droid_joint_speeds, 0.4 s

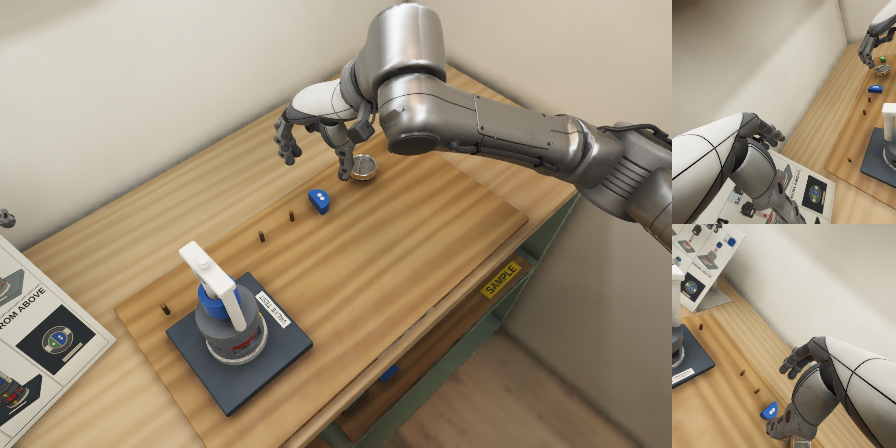R joints 60 39 -40 111 53 -88 39, 680 -86 1000, 0 1 -100, 88 47 1, 66, tips 12 10 134, 26 92 135, 6 92 135, -11 43 71. L joints 60 71 -32 114 76 -81 33, 655 309 1092, 0 0 -100, -94 34 0, 104, tips 9 10 133, 25 -112 135, 6 -113 135, -11 -113 131. Torso joints 655. Base. Camera 257 125 1491, 52 -29 -80, -52 -86 -2

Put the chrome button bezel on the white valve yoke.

[-0.20, -0.02, -0.10, -0.25, -0.67, -0.24, 0.84, 0.36, 0.000, 0.000, 0.000, 0.000, 0.000, 0.000, 0.000, 0.000, 0.000, 0.000, 0.000, 0.000, 0.00, 0.00, 0.00, 0.00, 0.00, 0.00, 0.00, 0.00, 0.000, 0.000, 0.000, 0.000, 0.000, 0.000, 0.000, 0.000, 0.000, 0.000, 0.000, 0.000, 0.000, 0.000, 0.000, 0.000]
